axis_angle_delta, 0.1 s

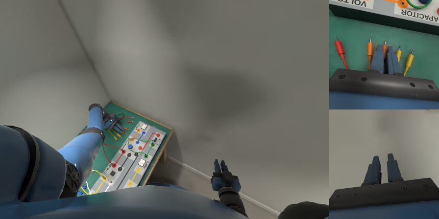R 284 -216 215, 87 0 -49, 0 100 0, 18. L 454 370 18, -21 -65 -73, -95 32 0, 10. Base. Camera 101 11 861, 57 9 -82, 16 -99 0

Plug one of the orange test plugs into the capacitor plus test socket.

left position: 0.0 0.1 0.4; rotation: 0.81 -0.58 -0.02 0.4; gripper: 0.0
base: 0.0 0.0 0.0
